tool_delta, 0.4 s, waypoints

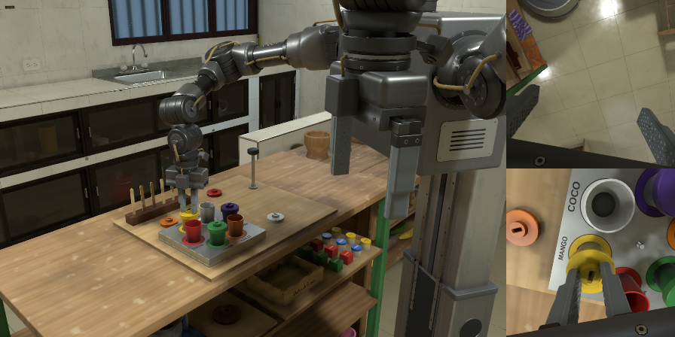R -186 574 1225, 0 100 0, 97 0 -26, 23. L 118 187 461, 0 100 0, 27 0 -96, 110. Base. Camera 677, 0 35 94, 100 0 0

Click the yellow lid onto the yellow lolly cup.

R502500500500500500510 L498498500500500500500 B500500500
